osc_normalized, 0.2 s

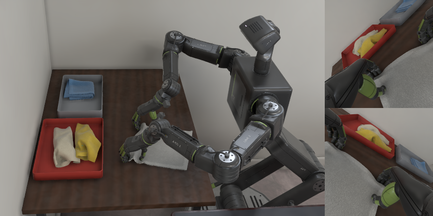R 486 -39 816, 0 10 -99, 99 -13 -1, 41, tips 16 21 124, 21 76 125, 4 78 125, -13 75 122, -28 76 109. L 544 157 816, -5 -10 -99, -94 34 1, 40, tips 15 -22 124, 21 -76 125, 4 -79 125, -13 -75 122, -28 -77 109. Base. Camera 647 1441 1935, -13 -82 -56, -99 12 6

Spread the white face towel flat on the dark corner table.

[0.000, 0.000, 0.000, 0.000, 0.000, 0.000, 0.51, -0.001, 0.006, -0.004, 0.000, -0.017, -0.006, 0.000, -0.013, -0.005, 0.000, -0.022, 0.000, 0.000, -0.016, 0.000, 0.000, 0.000, 0.000, 0.000, 0.000, 0.000, -0.03, 0.003, 0.021, -0.003, 0.000, -0.006, 0.000, 0.000, 0.000, 0.000, 0.000, -0.009, 0.000, 0.000, 0.000, 0.000, 0.000, 0.000, 0.000]
